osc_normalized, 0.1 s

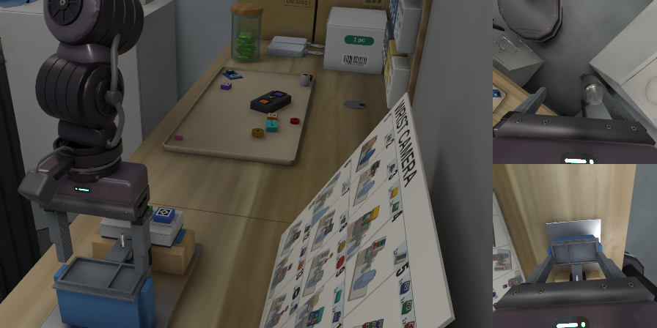R -34 -750 858, 1 0 -100, -77 64 0, 86. L 410 421 976, 0 0 -100, 0 100 0, 110. Base. Camera -131 -1259 1251, 43 77 -47, 88 -48 3

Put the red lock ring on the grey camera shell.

[0.078, 0.058, 0.042, 0.000, 0.006, -0.014, 0.16, 0.000, 0.000, 0.000, 0.000, 0.000, 0.000, -1.00, 0.000, 0.000, 0.000]
